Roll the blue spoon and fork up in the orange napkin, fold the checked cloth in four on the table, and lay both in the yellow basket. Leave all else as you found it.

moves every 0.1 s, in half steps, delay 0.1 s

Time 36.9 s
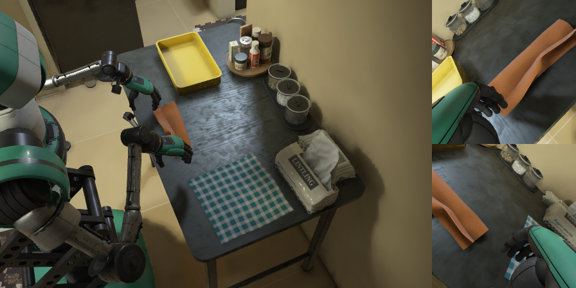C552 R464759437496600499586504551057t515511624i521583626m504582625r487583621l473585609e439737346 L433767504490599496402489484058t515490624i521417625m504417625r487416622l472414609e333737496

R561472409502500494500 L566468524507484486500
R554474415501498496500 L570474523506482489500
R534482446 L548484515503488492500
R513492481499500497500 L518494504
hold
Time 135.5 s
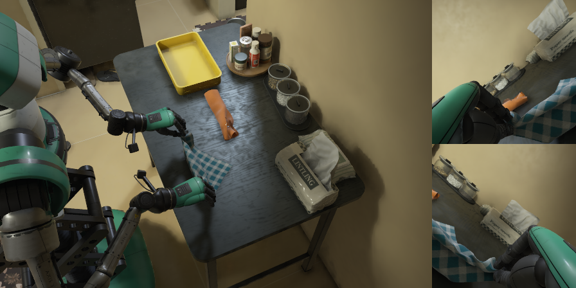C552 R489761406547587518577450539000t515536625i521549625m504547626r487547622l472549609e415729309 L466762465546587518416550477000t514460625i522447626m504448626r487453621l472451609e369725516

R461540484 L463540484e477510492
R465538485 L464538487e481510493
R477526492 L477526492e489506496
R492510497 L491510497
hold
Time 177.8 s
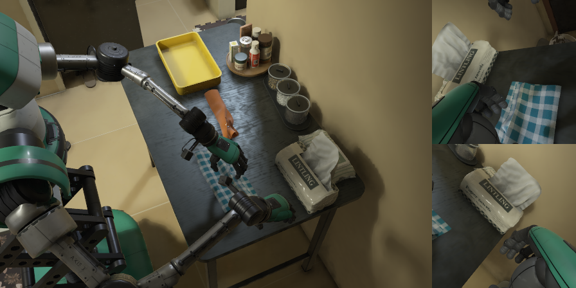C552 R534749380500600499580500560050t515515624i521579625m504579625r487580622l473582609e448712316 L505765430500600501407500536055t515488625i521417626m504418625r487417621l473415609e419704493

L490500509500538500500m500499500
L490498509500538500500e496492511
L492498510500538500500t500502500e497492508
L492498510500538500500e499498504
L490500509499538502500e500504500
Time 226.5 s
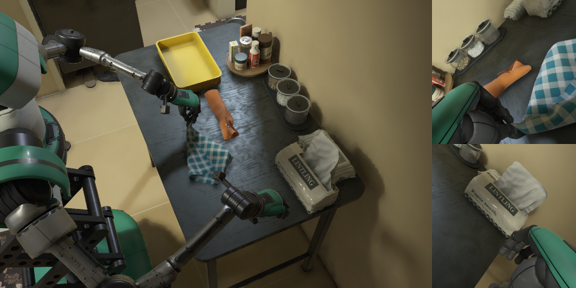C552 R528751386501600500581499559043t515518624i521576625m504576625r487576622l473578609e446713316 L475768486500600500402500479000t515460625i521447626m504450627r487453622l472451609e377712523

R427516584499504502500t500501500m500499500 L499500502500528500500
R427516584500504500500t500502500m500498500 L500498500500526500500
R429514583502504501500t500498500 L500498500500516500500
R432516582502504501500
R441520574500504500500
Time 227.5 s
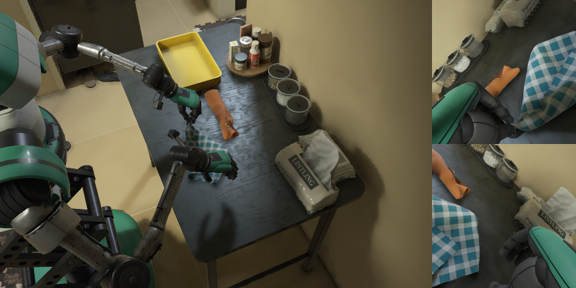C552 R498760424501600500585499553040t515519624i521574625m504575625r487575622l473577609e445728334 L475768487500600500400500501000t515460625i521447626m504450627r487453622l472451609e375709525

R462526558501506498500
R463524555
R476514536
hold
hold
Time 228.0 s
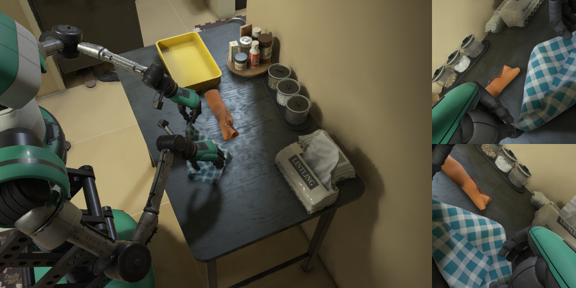C552 R489767439502600500587498549040t515519624i521574625m504575625r487575622l473577609e443734346 L475768487500600500400500501000t515460625i521447626m504450627r487453622l472451609e375709525

hold
R498500499
R497502503500502500500
R491512514500512500500
R484524522499520502500
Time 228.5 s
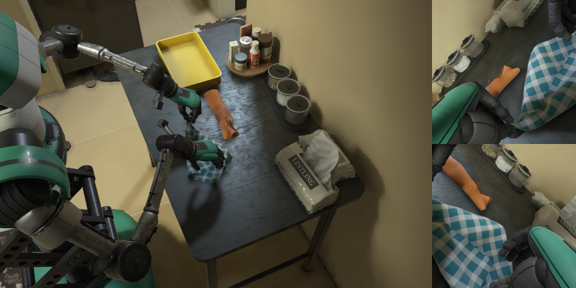C552 R488767440502600500587498549040t515519624i521574625m504575625r487575622l473577609e443734346 L475768487500600500400500501000t515460625i521447626m504450627r487453622l472451609e375709525

R485532518499516502500
R493532508500508500500
R497532501
R500528500
R500518500
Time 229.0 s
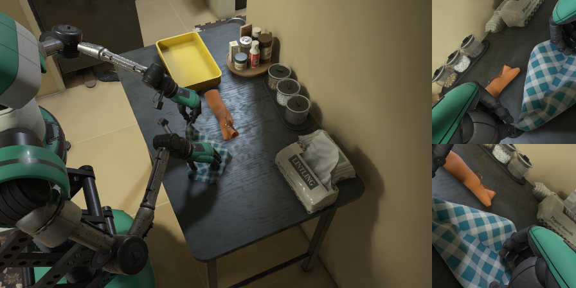C552 R486774443501600500592499539040t515519624i521574625m504575625r487575622l473577609e440737351 L475768487500600500400500501000t515460625i521447626m504450627r487453622l472451609e375709525

hold
Rt500503500i500499500r500496500l500495500
Rt500507500i500497500m500498500r500495500
Rt501512498i500494499m500497499l500495500
R496504499t501514498i500493499m500496499r500497500
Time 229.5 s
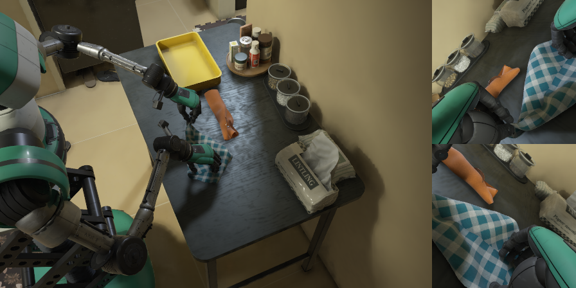C552 R486776443501600500592499540039t515520624i521573625m504575625r487572622l473573609e440737351 L475767487500600500400500501000t515460625i521447626m504450627r487453622l472451609e375709525

R494502498t501512498i500493499m500496499r500497500l500497500
R495500496t501508499m500496500r500497500l500497500
R495498496t500505499i500495499m500496500r500496500l500496500
R495498496t500504499i500496499m500496500r500496500l500496500
R494500498t500504500i500496500m500496500r500496500l500496500
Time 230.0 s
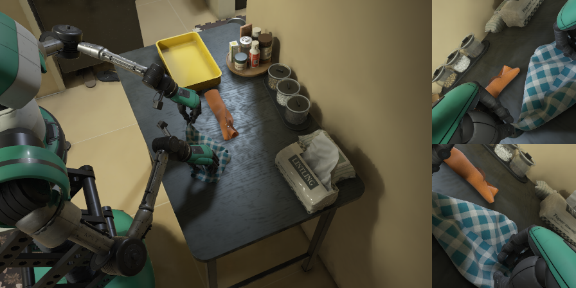C552 R485776443501600500592499540017t516535622i521565624m504569624r487567622l473569609e439738350 L475768487500600500400500501000t515460625i521447626m504450627r487453622l472451609e375709525

R494500498t500503500i500497500l500497500
R494498498t500503500i500497500m500497500r500497500l500497500
R495498496t500504499i500496500m500496500r500497500l500497500
R495500496r500497500l500497500
R494500498t500503499i500497499m500497499r500497500l500497500
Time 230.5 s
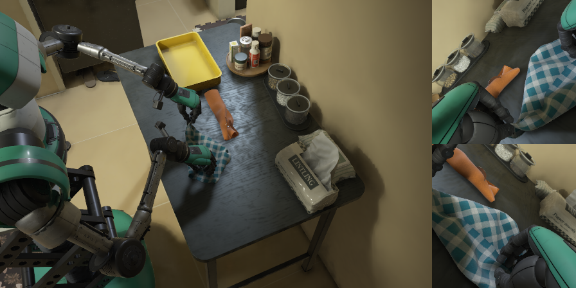C552 R484776442502600500592499540007t516540621i521559624m504563624r487562622l472563609e439738350 L475768487500600500400500501000t515460625i521447626m504450627r487453622l472451609e375709525

R494500498t500503499i500497499m500497499r500497500l500497500
R492500497
R492500497m500498500
R494500498t500503500r500499500l500499500
R494498498i499497500
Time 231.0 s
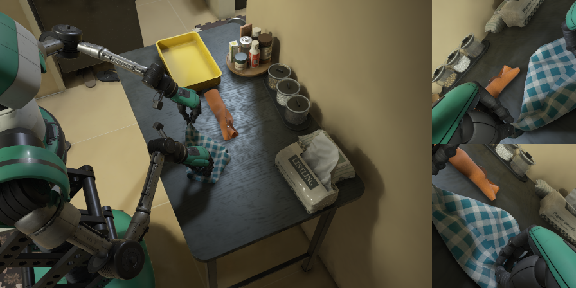C552 R482776441502600500592499540001t516542621i521557623m504560623r487558622l472560609e438738349 L475768487500600500400500501000t515460625i521447626m504450627r487453622l472451609e375709525

Rm500499500r500499500l500499500
R498496499t500504499i499496499m500498500r500498500l500498500
R501484498i500496499m500497500r500498500l500498500e511494500
R501470496i500495499r500498500l500498500e515490499
R501462496499500502500t500505498
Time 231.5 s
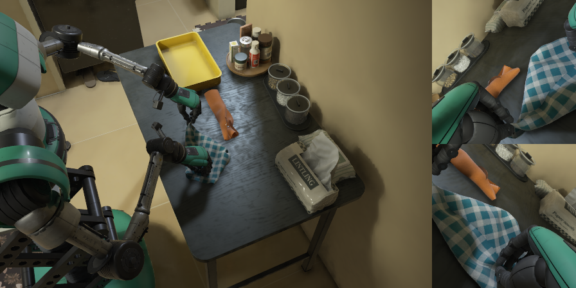C552 R481775441502600500592499540001t516542622i520557624m504559624r487556622l472558609e438738348 L475768487500600500400500501000t515460625i521447626m504450627r487453622l472451609e375709525

R503458499t500506498m501497499r500498500l500499500
R501460498i500495498l500499500
R501464498
R501476498t500507498l500499500
hold
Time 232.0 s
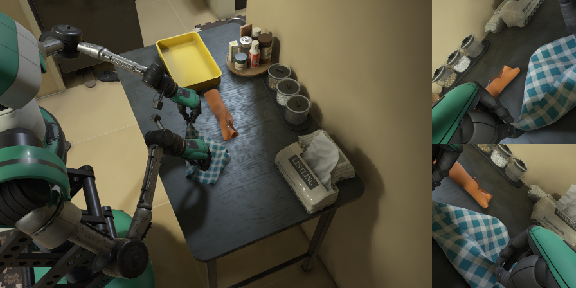C552 R482766440501600500592499540000t516541622i521556625m504557624r487554622l472556609e441736349 L475767487500600500400500501000t515460625i521447626m504450627r487453622l472451609e375709525

hold
Ri500494498r500499500
hold
hold
Rm500497499l500499500
hold
Rt500507497
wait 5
R516470486501498496500 L505470487502496494500
R529442472503494491500 L509440476504490489500
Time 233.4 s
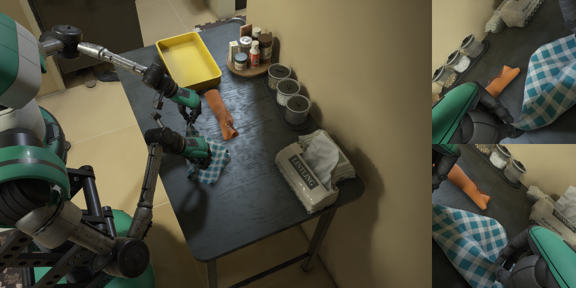C552 R482764440501600500592499540000t516542622i521556625m504557624r487552622l472554609e442736349 L475768487500600500400500501000t515460625i521447626m504450627r487453622l472451609e375709525

R536428464504492489500 L514424467503488486500
R534430464504492489500 L514426467502486488500e522492497
R536428464504492489500 L514426467504486489500
R538428467504492489500 L514426467504488489500
R541432468504494489500 L522428470504488489500
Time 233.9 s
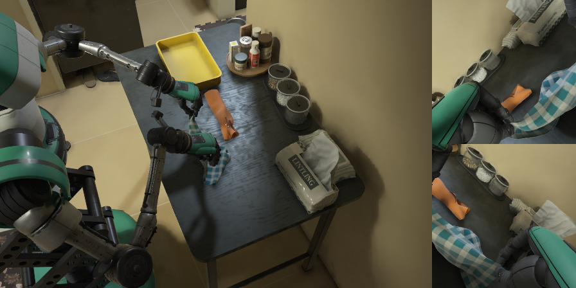C552 R490747432510599503589490545000t516542622i521556625m504557624r487552622l472554609e446731341 L478750480510599503401510490000t515460625i521447626m504450627r487453622l472451609e379708525

R547436470504496489500e520470473 L531432473504488489500
R557444472504498489500 L545440476504490489500
R566452477503500491500 L556448482502494490500
R571456481503502491500 L563452485502496490500
R573456482503502491500 L562454486502496490500
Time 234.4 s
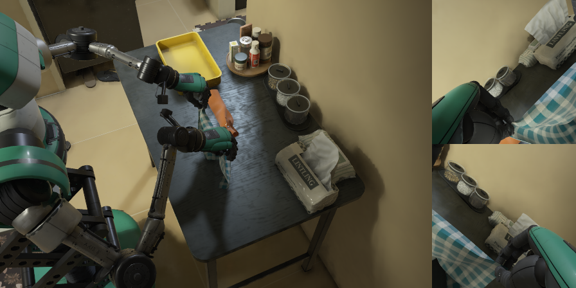C552 R504732425519598507586480547000t516542622i521556625m504557624r487552622l472554609e450724335 L488734473519598508404521482000t515460625i521447626m504450627r487453622l472451609e391708520

R573458482503502491500 L563454485503494491500
R573458482505502491500 L563454485503494491500e554480469
R571458481505502491500 L563456485502494490500e551476470
R571458481505502491500 L564456487502494490500
R573458482503502491500 L564456487502496490500
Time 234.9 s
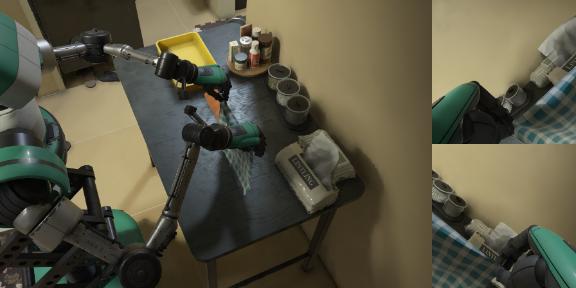C552 R523721420527596510585472545000t516542622i521556625m504557625r487552622l472554609e455718336 L505722469527596510407528478000t515460625i521447626m504450627r487453622l472451609e405704511

R567460484503502491500 L560458488503496491500
R543474488 L537472492
hold
hold
hold
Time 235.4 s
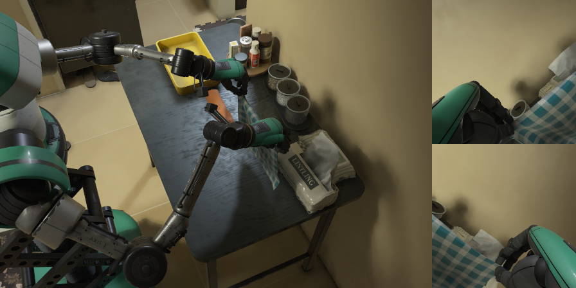C552 R537713417532594512583466544000t516542622i521556625m504557625r487552622l472554609e458715338 L518714466531594513409534476000t515460625i521447626m504450627r487453622l472451609e414700504

hold
hold
hold
hold
hold
